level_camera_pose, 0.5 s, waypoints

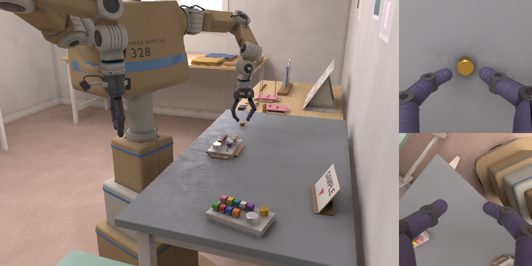R -220 316 916, 0 100 0, -38 0 93, 42, tips 0 -30 146, 0 29 146. L 196 501 1575, 0 100 1, 99 0 17, 31, tips 0 24 146, 0 -23 147. Base. Camera 1378, 0 34 94, 100 1 0
R445579479500600500462500593042t500500500i500500500 L549625644500600501599500517031t500500500i500500500 B500500500

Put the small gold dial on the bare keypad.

R445579479500600500462500592042 L549629644500600500599500517031 B500500499
